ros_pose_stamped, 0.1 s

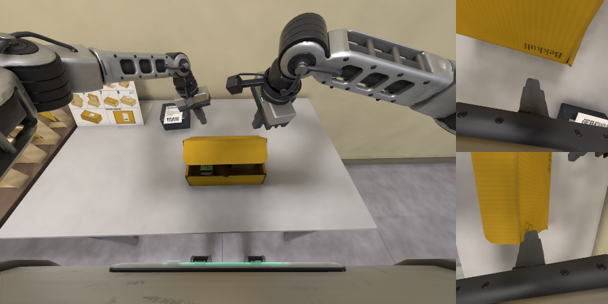R 415 -79 248, 27 12 -96, 92 26 29, 0. L 559 94 126, -3 -24 -97, -3 97 -24, 0. Base. Head 0 54. Camera 113 0 540, 58 0 -81, 0 -100 0
right_pose: {position: {x: 0.4148, y: -0.0790, z: 0.2485}, orientation: {x: 0.596, y: 0.789, z: 0.132, w: 0.072}}
right_gripper: {position: 0.0000}
left_pose: {position: {x: 0.5589, y: 0.0941, z: 0.1263}, orientation: {x: 0.015, y: -0.992, z: 0.122, w: 0.019}}
left_gripper: {position: 0.0000}
base: {forward: 0.0000, left: 0.0000, turn_left: 0.000}
head: {pan: -0.002, tilt: 0.948}

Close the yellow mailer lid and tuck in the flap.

right_pose: {position: {x: 0.4164, y: -0.0503, z: 0.2474}, orientation: {x: 0.656, y: 0.745, z: 0.099, w: 0.075}}
left_pose: {position: {x: 0.5586, y: 0.0942, z: 0.1258}, orientation: {x: 0.015, y: -0.992, z: 0.124, w: 0.018}}
base: {forward: 0.0001, left: 0.0000, turn_left: 0.000}
